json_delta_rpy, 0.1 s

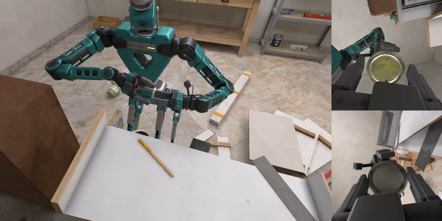R 338 122 282, 18 97 -19, 38 -24 -89, 79. L 335 147 267, 9 -100 3, 93 10 36, 86. Camera 976 353 846, -69 -17 -70, -26 96 3

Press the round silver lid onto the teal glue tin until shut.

{"right": {"grip": 0.73}, "left": {"grip": 1.00}}
